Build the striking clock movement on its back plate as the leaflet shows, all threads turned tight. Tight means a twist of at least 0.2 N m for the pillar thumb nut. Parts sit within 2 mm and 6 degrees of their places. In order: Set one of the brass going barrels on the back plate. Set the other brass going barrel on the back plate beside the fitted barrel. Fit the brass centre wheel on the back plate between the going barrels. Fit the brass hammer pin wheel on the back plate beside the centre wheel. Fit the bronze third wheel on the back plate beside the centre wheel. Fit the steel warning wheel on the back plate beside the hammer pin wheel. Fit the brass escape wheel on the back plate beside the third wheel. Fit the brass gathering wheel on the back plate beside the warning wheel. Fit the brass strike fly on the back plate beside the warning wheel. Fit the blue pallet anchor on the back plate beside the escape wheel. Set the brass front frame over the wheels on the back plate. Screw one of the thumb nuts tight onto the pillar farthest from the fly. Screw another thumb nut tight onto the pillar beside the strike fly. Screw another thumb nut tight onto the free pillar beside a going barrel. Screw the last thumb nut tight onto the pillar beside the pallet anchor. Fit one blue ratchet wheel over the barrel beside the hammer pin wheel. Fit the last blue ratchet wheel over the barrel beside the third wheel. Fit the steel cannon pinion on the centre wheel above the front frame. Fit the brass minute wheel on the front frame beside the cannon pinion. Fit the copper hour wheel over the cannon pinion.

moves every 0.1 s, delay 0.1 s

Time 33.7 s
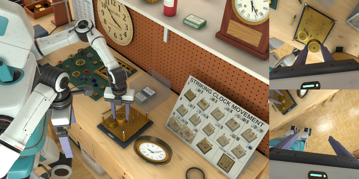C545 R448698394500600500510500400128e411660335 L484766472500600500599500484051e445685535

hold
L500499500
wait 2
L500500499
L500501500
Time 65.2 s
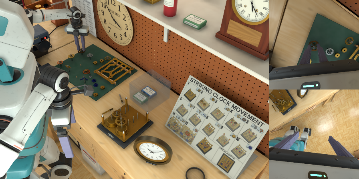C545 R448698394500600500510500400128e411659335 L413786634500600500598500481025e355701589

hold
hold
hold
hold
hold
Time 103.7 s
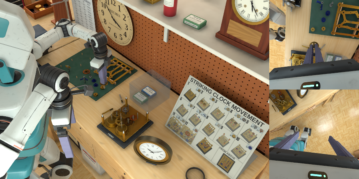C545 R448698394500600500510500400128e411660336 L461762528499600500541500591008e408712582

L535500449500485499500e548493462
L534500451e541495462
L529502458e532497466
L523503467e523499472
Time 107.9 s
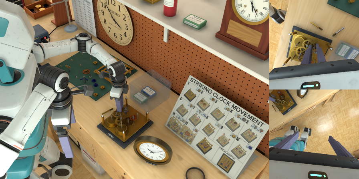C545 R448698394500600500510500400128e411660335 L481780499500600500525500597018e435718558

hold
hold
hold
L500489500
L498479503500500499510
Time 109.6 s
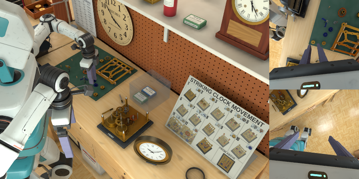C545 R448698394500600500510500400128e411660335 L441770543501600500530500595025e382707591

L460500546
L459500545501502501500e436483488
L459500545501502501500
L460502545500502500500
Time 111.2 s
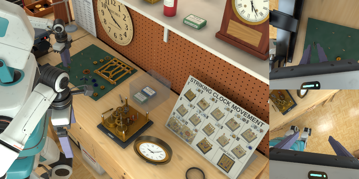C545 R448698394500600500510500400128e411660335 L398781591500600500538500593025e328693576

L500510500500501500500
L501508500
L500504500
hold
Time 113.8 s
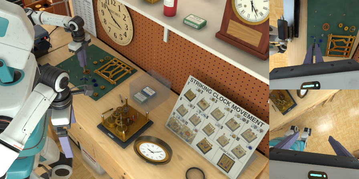C545 R448698394500600500510500400128e411660335 L431760560500600501552500586008e360700590

L546500457499507500500e573521496
L546500457500507499500e570517488
L546500457500506499500e566512482
L546500457500506499500
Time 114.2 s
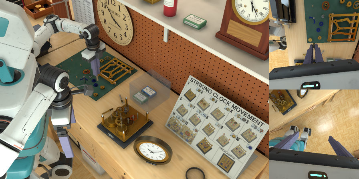C545 R448698394500600500510500400128e411660335 L451760542499600500560500580008e392709589

L546500457500506499500e556502473
L545500457500506499500e552496469
L545500457499506499500e547490467
L545500458499505499500e542487465
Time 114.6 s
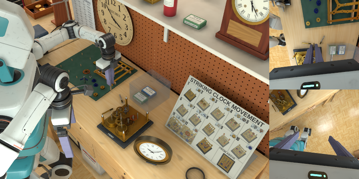C545 R448698394500600500510500400128e411660335 L471760523499600500567501575008e418710576

L543500461
L537504466500501498500
L529509474
L517512485
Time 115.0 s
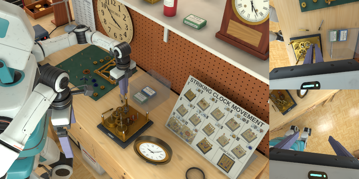C545 R448698394500600500510500400128e411660336 L488761507499600500569500572008e435707560

L506514495
L501509500
L500503501
hold
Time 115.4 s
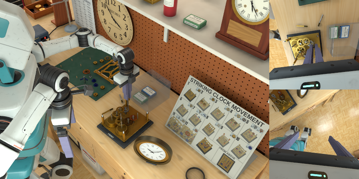C545 R448698394500600500510500400128e411660336 L491765504500600500569500572008e438709556

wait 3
L501502501500499500500
L501504501
L500505500
L500505500
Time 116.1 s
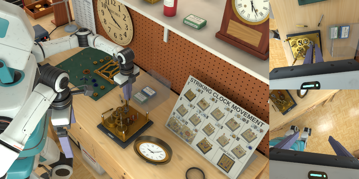C545 R448698394500600500510500400128e411660336 L491766505500600500569500573008e438709556

L500506500
L500506500
L500506500
L499506500
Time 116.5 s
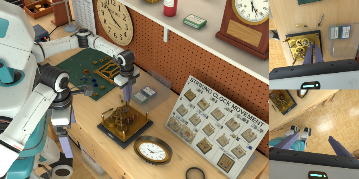C545 R448698394500600500510500400128e411660336 L491768505500600500569500573008e437710556

L499506500
L500506500
L500506500
L500505500
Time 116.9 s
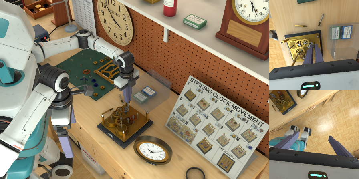C545 R448698394500600500510500400128e411660336 L491771505500600500569500573008e437712557

L500505500
L500506500
L500506500
L500506500
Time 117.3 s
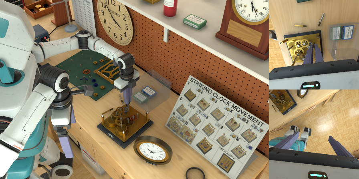C545 R448698394500600500510500400128e411660336 L491773505500600500569500573008e437713556

L500505500
L500505500
L500505500
L500506500
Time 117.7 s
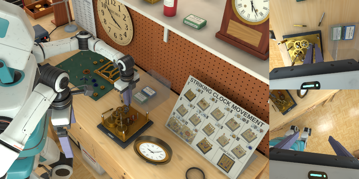C545 R448698394500600500510500400128e411660336 L491776505500600500569500573008e437714556

L500506500
L500506500
L500505500
L500503500
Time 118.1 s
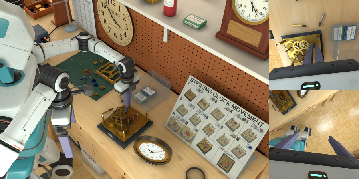C545 R448698394500600500510500400128e411660336 L491778505500600500568500573008e437715556

L500501500
hold
hold
L500501500500500500510
L500501500500500500504
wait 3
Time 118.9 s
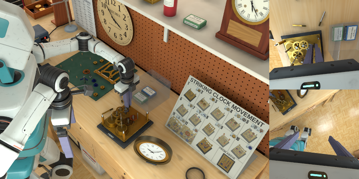C545 R448698394500600500510500400128e411660336 L491779505500600500569500573011e437715556

hold
hold
hold
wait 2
L500489500
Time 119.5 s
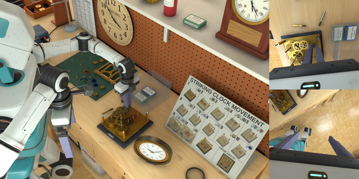C545 R448698394500600500510500400128e411660336 L491779505500600500569500573012e437715556

L499478501500500500513
L494470506
L486469513
L473478526500502500500
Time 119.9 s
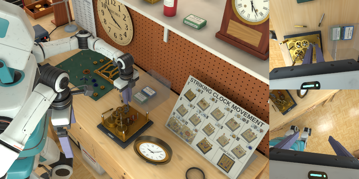C545 R448698394500600500510500400128e411660336 L490771506500600500569500573012e436712558

L462489536500504500500
L457497541500505501500
L456500542500506501500
L456500542500506501500
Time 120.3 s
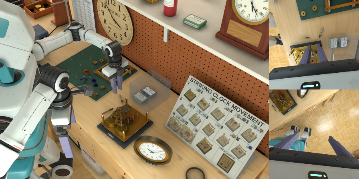C545 R448698394500600500510500400128e411660336 L475765520501600500572499569025e423710573

L455501542500505502500
L455502542500505502500
L455502542500505501500
L455504542500506501500
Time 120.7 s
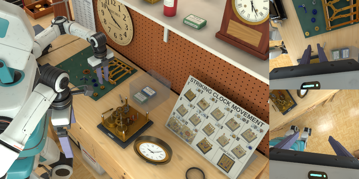C545 R448698394500600500510500400128e411660336 L456765538501600500577500563025e400709586

L456506542500506501500
L457511540500505501500
L460516538500505501500
L467521531500504501500
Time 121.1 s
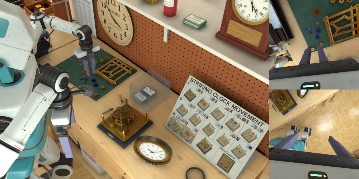C545 R448698394500600500510500400128e411660336 L437768556501600500582500557025e370705591

L476525523500503501500
L486524513
L494520506501501500500
L498512502
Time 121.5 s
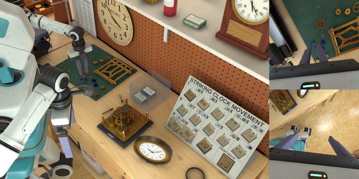C545 R448698394500600500510500400128e411660336 L426778566500600499585501553025e355701589

hold
hold
hold
Re500496498 L501505500e504494501
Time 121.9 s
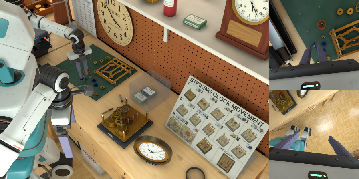C545 R448698394500600500510500400128e411660336 L426781566500600500585500552025e355700589

L502510499
L501511499
L500508500
L500504500
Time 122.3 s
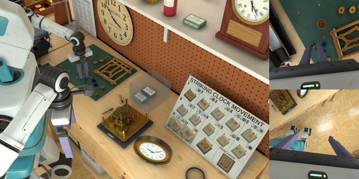C545 R448698394500600500510500400128e411659335 L426785566500600500585500552025e357699589

hold
hold
L500500500500500500475
hold
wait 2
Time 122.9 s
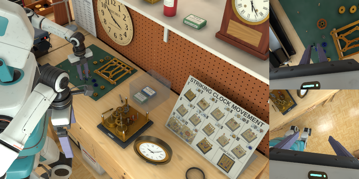C545 R448698394500600500510500400128e411659335 L426785566500600500585500552025e357699589

hold
hold
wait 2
L500488500
L500474500
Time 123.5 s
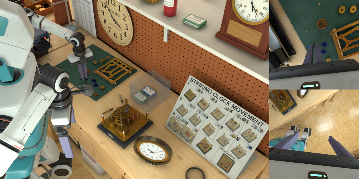C545 R448698394500600500510500400128e411659335 L426785566500600500585500552008e357699589

L501461498
L505455495
L520460482500505501500
L535471467500510501500
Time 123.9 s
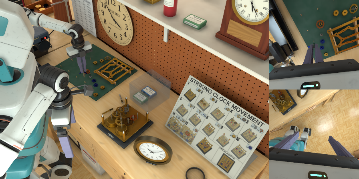C545 R448698394500600500510500400128e411659335 L427770565501600500585499552008e356699589

L544483457500513501500
L546491454500514500500
L546496454500515499500e573512488
L547499454499515499500e569508481
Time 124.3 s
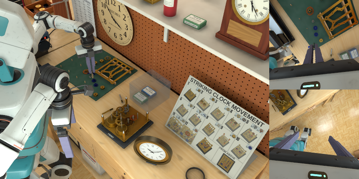C545 R448698394500600500510500400128e411659335 L444761549499600500593501536008e384706590

L547500454499515499500e565507475
L547501454500514499500e559506471
L547500455500514499500
L547500454499514499500
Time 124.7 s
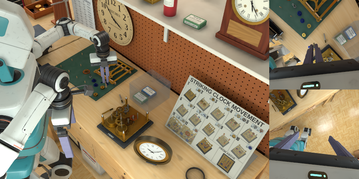C545 R448698394500600500510500400128e411659335 L464761529499600500599501515008e413709580

L547501454499515499500
L547501455500514498500
L547501455500511498500
L545501457500508498500
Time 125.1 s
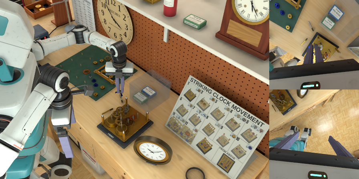C545 R448698394500600500510500400128e411659335 L485761509498600500600502493008e434709561

L539503463500505499500
L532505471
L520510483499500498500
L509513494
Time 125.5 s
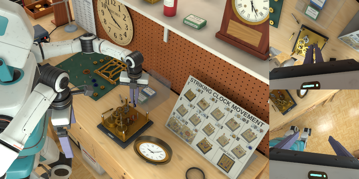C545 R448698394500600500510500400128e411659335 L501762492498600501599502485008e446707540

L503510500
hold
hold
hold
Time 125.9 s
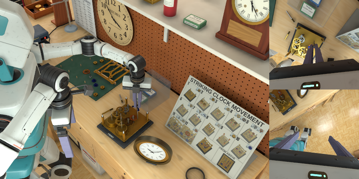C545 R448698394500600500510500400128e411659335 L503765491500600500599500486008e446709538

hold
L500501501
L500502500
L500504500
L500505500
L500505500
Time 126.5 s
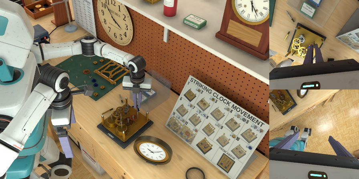C545 R448698394500600500510500400128e411659335 L503766491500600500599500486008e446709538

L500505500
L500506500
L500506500
L500506500
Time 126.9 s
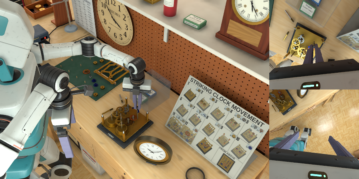C545 R448698394500600500510500400128e411659335 L503769491500600500599500486008e446710539

L500506500
L500506500
L500506500
L500505500
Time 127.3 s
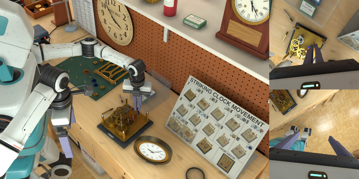C545 R448698394500600500510500400128e411659335 L504771491500600500599500486008e446712539

L500505500
L500506500
L500506500
L500505500
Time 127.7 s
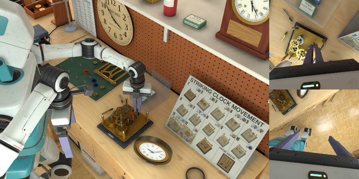C545 R448698394500600500510500400128e411659335 L503774491500600500599500486008e446713539

L500505500
L500506500
L500506500
L500506500
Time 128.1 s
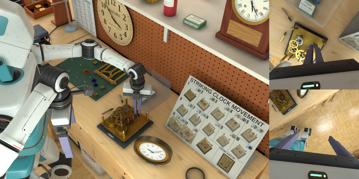C545 R448698394500600500510500400128e411659335 L503776491500600500599500486008e446714539

L500505500
L500505500
L500505500
hold
